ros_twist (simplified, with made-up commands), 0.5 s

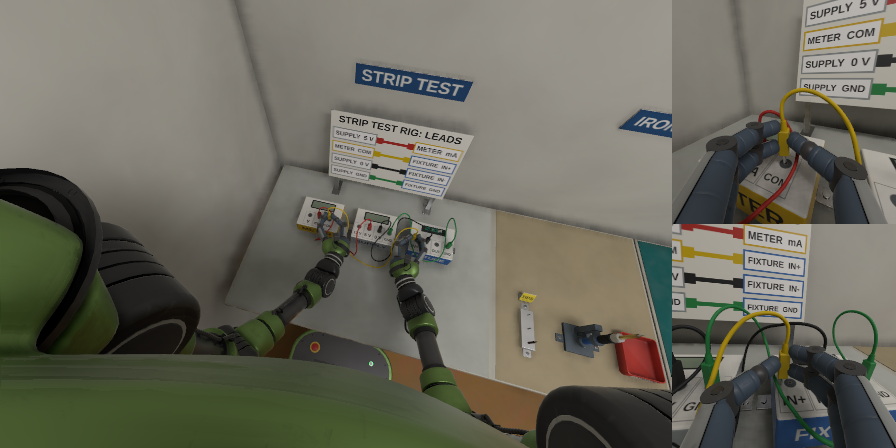R 528 -134 88, 99 -14 -4, -13 -98 18, 6, tips 0 -12 144, 12 13 146, -12 10 147. L 531 157 91, 90 44 -4, 43 -89 -12, 6, tips 0 11 144, 12 -12 147, -12 -11 146. Base. Camera 93 16 935, 44 12 -89, 26 -97 0

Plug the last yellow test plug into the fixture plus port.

right_twist: {linear: {x: 0.011, y: -0.016, z: 0.005}, angular: {x: 0.02, y: -0.01, z: 0.00}}
right_gripper: {position: 0.000}
right_thumb: {thumb_x: 0.000, thumb_y: 0.000, thumb_z: 0.000}
right_index: {index_x: 0.000, index_y: 0.000, index_z: 0.000}
right_middle: {middle_x: 0.000, middle_y: 0.000, middle_z: 0.000}
left_twist: {linear: {x: 0.007, y: 0.001, z: -0.001}, angular: {x: 0.00, y: 0.00, z: 0.00}}
left_gripper: {position: 0.000}
left_thumb: {thumb_x: 0.000, thumb_y: 0.000, thumb_z: 0.000}
left_index: {index_x: 0.000, index_y: 0.000, index_z: 0.000}
left_middle: {middle_x: 0.000, middle_y: 0.000, middle_z: 0.000}
cmd_vel: {linear: {x: 0.000, y: 0.000}, angular: {z: 0.000}}
